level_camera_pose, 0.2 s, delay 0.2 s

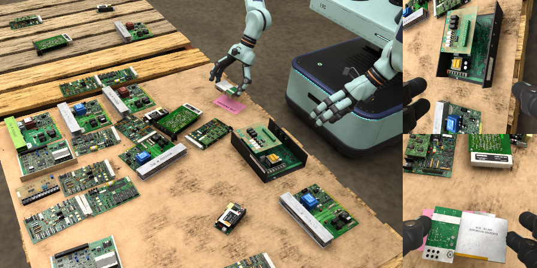R 117 892 1298, -39 86 -31, -72 -7 69, 103, tips 0 -60 177, 15 73 178, -15 58 181. L 413 779 948, -59 81 -3, 65 49 58, 109, tips 0 66 177, 15 -65 178, -15 -65 179. Camera 980, 1 67 74, 100 -1 0
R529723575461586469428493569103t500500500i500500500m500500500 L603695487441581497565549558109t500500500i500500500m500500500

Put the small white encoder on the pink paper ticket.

R531733570465586463420493559088t500518499m500477499 L603695487441581497565549558110
